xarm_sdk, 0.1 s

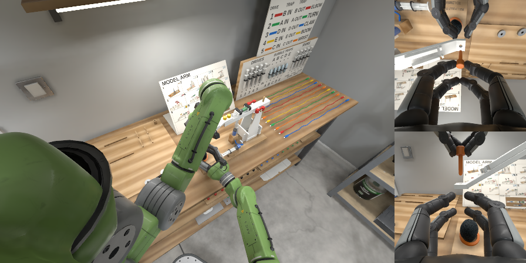R 502 237 126, 40 91 8, 91 -41 3, 15, tips 18 -16 146, 18 15 146, -18 16 146, -18 -16 146. L 518 271 235, 22 36 -91, -87 49 -2, 11, tips 18 13 147, 18 -14 147, -18 -7 144, -18 6 144. Base. Head 29 49. Camera 101 38 759, 58 32 -75, 48 -88 0
right.set_servo_cartesian([501.6, 237.3, 126.1, 17.8, -85.0, -131.8])
right.set_gripper_position(102)
right.move_thumb(18.4, -15.8, 146.3)
right.move_index(18.4, 15.3, 146.0)
right.move_middle(-18.4, 15.8, 146.4)
right.move_ring(-18.4, -15.6, 146.5)
left.set_servo_cartesian([517.9, 270.9, 235.2, -178.9, 24.8, -119.2])
left.set_gripper_position(74)
left.move_thumb(17.9, 13.1, 146.6)
left.move_index(18.4, -13.9, 146.6)
left.move_middle(-18.4, -7.3, 144.0)
left.move_ring(-18.4, 6.3, 144.1)
base.move(0.0, 0.0, 0.0)
head.move(28.7, 48.6)

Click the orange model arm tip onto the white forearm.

right.set_servo_cartesian([507.0, 249.6, 129.0, 19.0, -85.3, -132.8])
right.set_gripper_position(105)
right.move_thumb(18.4, -16.0, 146.3)
right.move_index(18.4, 15.7, 146.1)
right.move_middle(-18.4, 16.2, 146.6)
right.move_ring(-18.4, -15.9, 146.6)
left.set_servo_cartesian([518.4, 271.7, 234.7, -179.0, 24.8, -119.3])
left.set_gripper_position(0)
left.move_thumb(18.0, 6.7, 143.6)
left.move_index(18.4, -4.3, 143.1)
left.move_middle(-18.4, -5.7, 143.1)
left.move_ring(-18.4, 3.8, 143.3)
base.move(0.2, 0.0, 0.0)
head.move(28.8, 48.6)
